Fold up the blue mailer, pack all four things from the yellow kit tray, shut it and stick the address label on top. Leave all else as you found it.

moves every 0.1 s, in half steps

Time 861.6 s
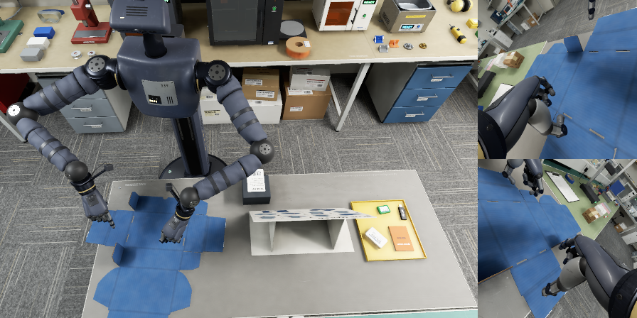C556 R371765363500600501553501415065t515492624i515601625m506544574r490540566l478539560e298697432 L436774347501600504564496576029t515484608i516423607m506456575r490460566l479461559e520715405

R599506481499448499500 L534502480501460499500
R604506484499448499500e562500428 L535504479501460499500
R604508484499450499500 L536504481503460497500
R598516487500452500500 L536504481503460497500
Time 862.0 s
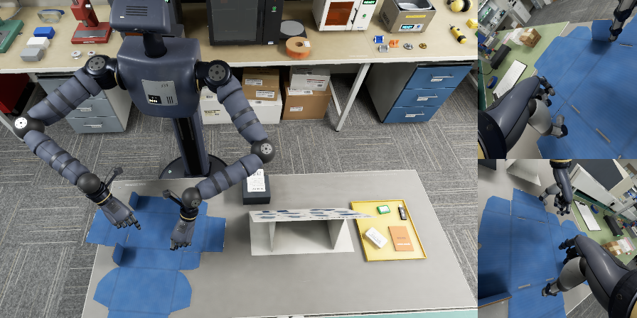C556 R390766359500600500578500437065t515492624i515601625m506544574r490540566l478539560e310697417 L443775343500600506542494590029t516484607i516422607m506456575r490460566l479461559e521717406

R587530489500458500500 L534504480501460499500
R556550493499472499500 L534504480501460499500
R524568497499488499500 L534502480503460497500
R504576499 L534500480503460497500
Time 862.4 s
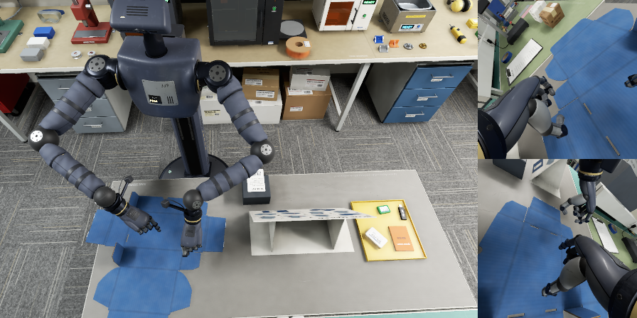C556 R406777356500600501591500459065t515492624i515601625m506544574r490540566l478539560e322705410 L451776338499600508510492599029t516484607i516422607m506456575r490460566l479461559e520718406

R499574501e518534500 L532502482503460497500
R499562501 L534506480503460497500e490500492
R500546500 L534514480501462499500e488500492
R500536500 L526538484501472499500
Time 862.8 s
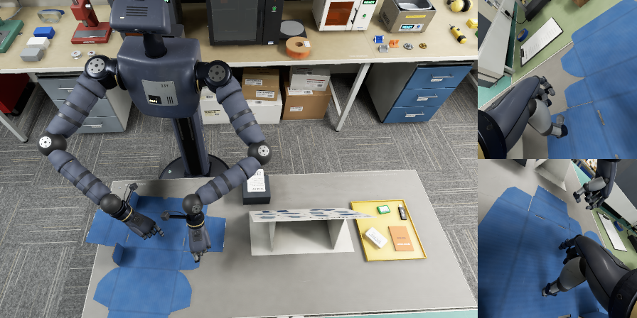C556 R406790356500600500591500459065t515492624i515601625m506544574r490540566l478539560e325711410 L458777334497600509480490598029t516484607i516422607m506456575r490460566l479461559e518719405

R499530501 L515556492501484499500
R497524503 L506542497500492500500
Rt500503501
hold
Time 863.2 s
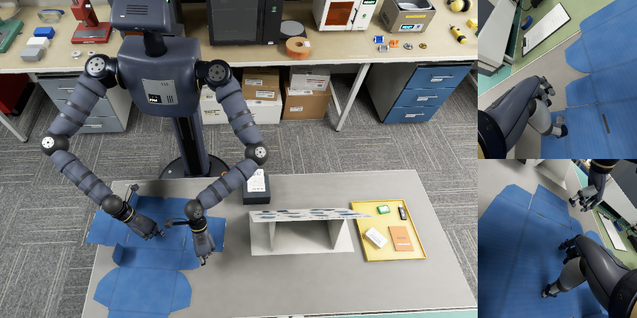C556 R406791356501600499591499459067t515490623i515600625m506544574r490540566l478539560e326712410 L460785333497599510472490596029t516484607i516422607m506456575r490460566l479461559e515722406

Rt500504501
hold
Rt500505502
L500504494
Rt500506502i500502500 L500504492
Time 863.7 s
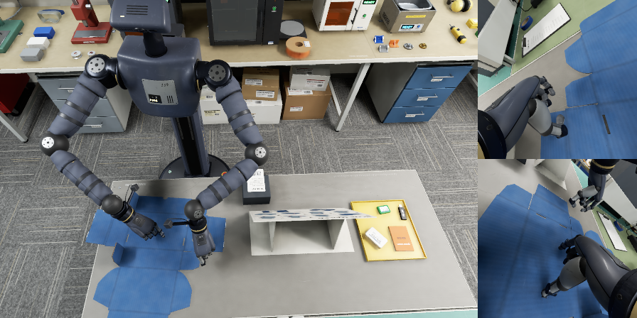C556 R406791356501600499591499459066t515491624i515600625m506544574r490540566l478539560e326712410 L461785333497599510472490596029t516484607i516422607m506456575r490460566l479461559e515722406

hold
L499502496
Rt500506501
R496524501501498501500
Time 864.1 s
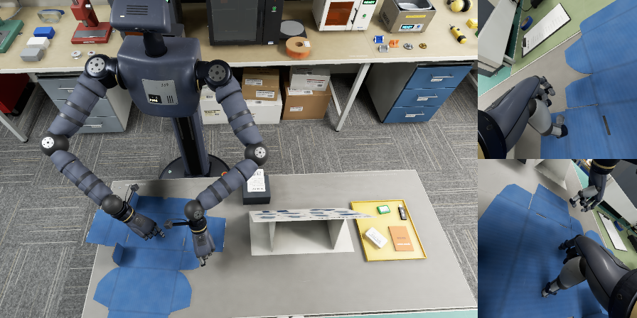C556 R406791356500600499591499459066t515491624i515601625m506544574r490540566l478539560e326712410 L460785333497599510473490596029t516484607i516422607m506456575r490460566l479461559e515722406

L500516497
Rt500507502 L497542497
Rt499507502 L497554497
L497546497
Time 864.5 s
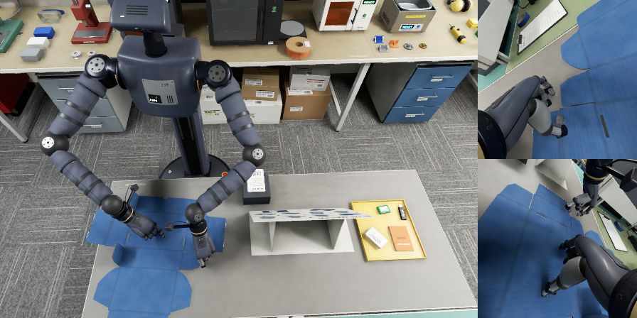C556 R406791356500600499592499460066t516491624i515601625m506544574r490540566l478539560e327712410 L460792333497599510472490596029t516484607i516422607m506456575r490460566l479461559e513725406

Rt499507502 L492528497
L480514499
L475506499
Rt499508501 L473504497
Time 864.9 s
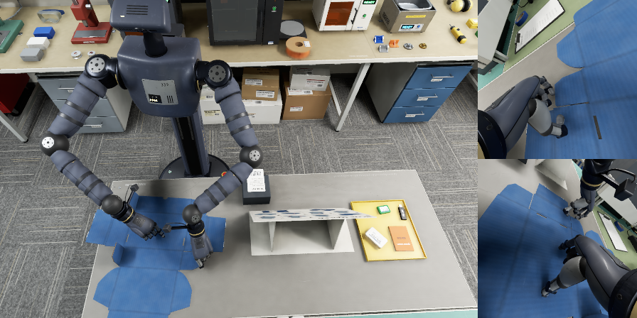C556 R406791356500600499592500460066t515492624i515601625m506544574r490540566l478539560e327712410 L458795333497600509471490595030t516484607i516421607m506456575r490460566l479461559e510727406

R497524503 L472502499
Rt499508502 L473502497
Rt499509502 L478498496
Rt499510503 L479492498i501505500e498490491
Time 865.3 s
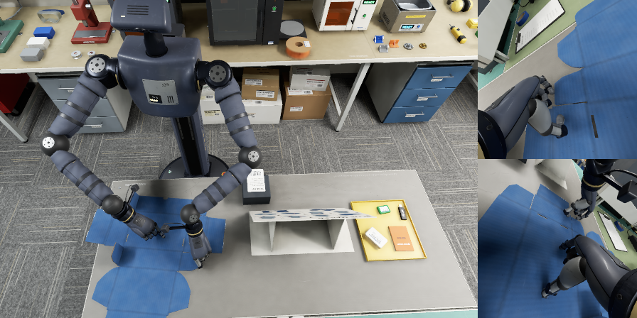C556 R406791356500600499591500460068t515490624i514602625m506544574r490540566l478539560e327712410 L456794333497600509470490595032t516484607i515418608m506456575r490460566l479461559e509727406

R494524503 L479480498i501506499
Rt499511502 L477468499i501508498
R496522504i502499500 L472458499i501509498
Rt500512502 L463454501i502510498
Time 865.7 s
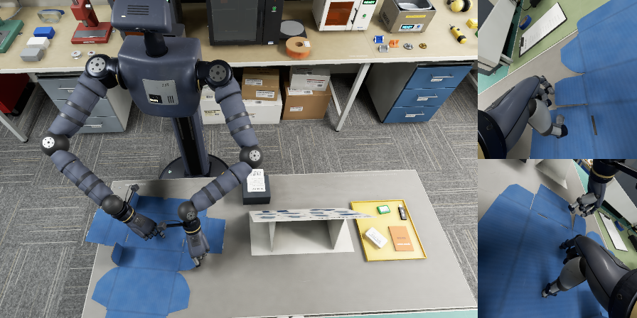C556 R406791356500600499591500459068t515491624i514603624m506544574r490540566l478539560e327712410 L454786333497600509470491595031t516484607i515418608m506456575r490460566l479461559e509724404

Ri502498501 L469454501i502510498
Ri502497501 L490460501i502510498
Rt500512503i502496502 L520490498
L547532492i499499500
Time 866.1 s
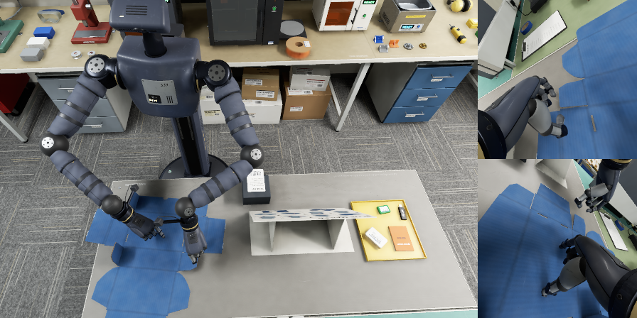C556 R406791356499600500591501459067t515492624i515604624m506544574r490540566l478539560e327712410 L453780333497600509472490596027t516484607i517428606m506456575r490460566l479461559e511722403

R498524504i501494502 L547564495500502500500i499495501
Rt499511502 L526574496496500498500e502520514
R498524504t500507502 L497558497494500497500i499497501
Rt500511502i500491502m500500498r500501498l501500498 L478528496i500498501
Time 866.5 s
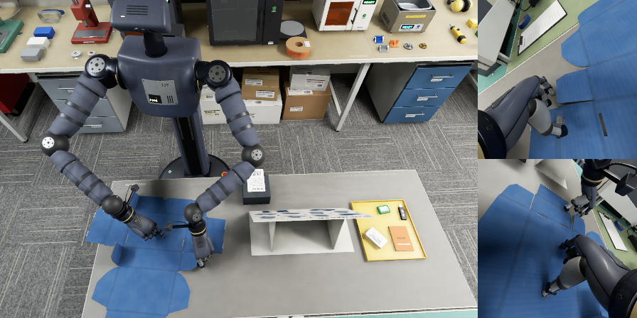C556 R406791356500600499591500459067t515491624i515602625m506544574r490540566l478539560e327712410 L458794333498600507473493596029t516484607i516423607m506456575r490460566l479461559e512726406

Rt500512503i500489503m500500497r500500497 L463490498
Rt500511502i500492502m500500497l501500497 L452452500500502500500
R496524504t500509502i500494502m500500497r500500497 L442436501500510500500
Rt500510502i501494502m500500497r500500497l500500498 L432446502500524500500
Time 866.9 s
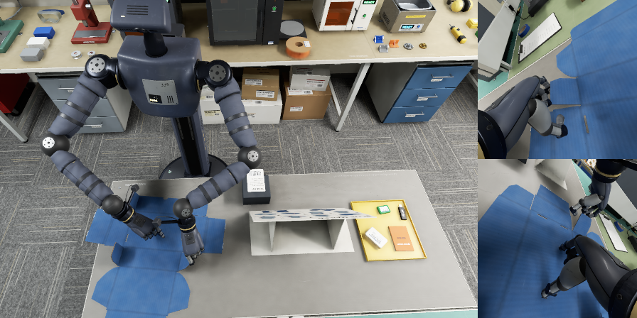C556 R407791356500600499592499460067t515490623i514600625m506544570r490540562l479539557e327712410 L449784333499600506477494597030t516484607i516421608m506456575r490460566l479461559e508725404

R493524504t500512503i501494502m500500497r500500497l500500498 L432468502500532500500
Rt500511503i501495502m500500497r500500497l500500498 L442486501500536500500i500501499e487486485
Rt500510502m500500497r500501498l500501498 L449506500503534500500
L439522501501528501500
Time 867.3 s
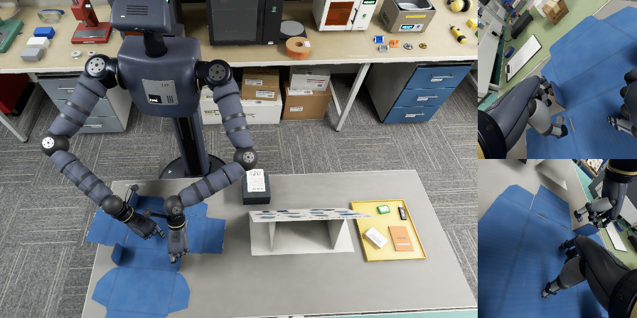C556 R406791356500600499591499460067t515490624i514601625m506544566r490540559l479540554e327712410 L436782335500600507502493600030t516484607i516422607m506456575r490460566l479461559e504722401

Rt500510502i501493502m500501498r500501499l500501498 L433546501500518500500i500501500
Rt500510502i501494502r500501499 L441568500
Rt500508502i501495501 L459564499
Rt500507502i501497501m500499501r500501501l500500501 L482538500
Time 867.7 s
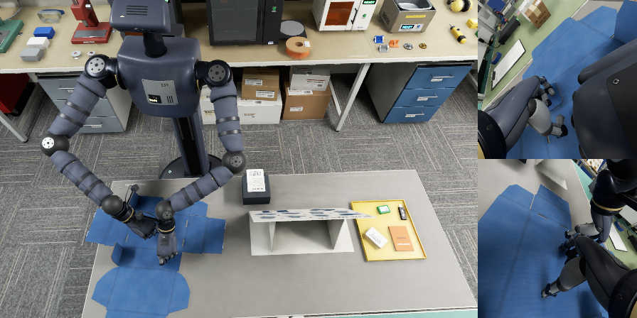C556 R406791356500600499591500460067t515490624i514600625m506545565r490541558l478541552e327712410 L425793335501600506507494600029t516484607i516424606m506456575r490460566l479461559e493727401

Rt500506502m500499502 L497514497
Rm500499503r500500502l501499502 Li499498502
Rt500508502i501496501 L504492499503500500500
Rt500512502i501492502m500500501 L517456498i499497503e530476492
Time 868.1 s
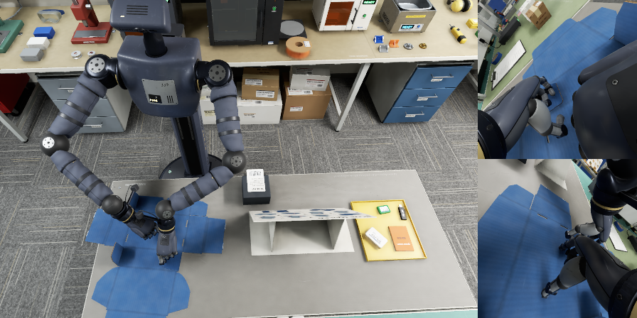C556 R406791356500600499591499459067t515490624i514600625m506544568r490542560l479540554e327712410 L426791335500600506507494600029t516484607i516423607m506456575r490460566l479461559e493728401

Rt500513502i501491502m500501498r499501498l500501499 L538424495e552462488
Rt500515503i501489502m500500497l500501498 L561414493e567458496
Rt500513503i501492502r500501497 L575426500503498500500i500500499e573464507
Rt500511503i501495502m500501497l500501498 L584442510503492500500i500501499e577470517
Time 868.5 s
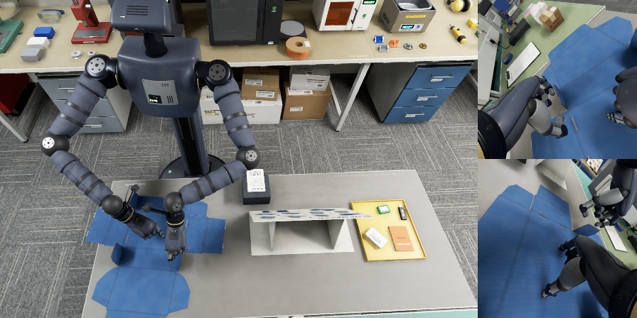C556 R406791356501600499591499460066t515490624i514598626m506544565r490543558l479541553e327712410 L439774335500600507506493600030t516484607i516422608m506456575r490460566l479461559e506720400

Rt500509502i501497501m500501499r500500499l500501499 L579462534503482500500
Ri501497501m500500501l500500501 L565484560504470499500
Rt500509502i501495501r500500501 L554502581506464500500
L549510590506464500500
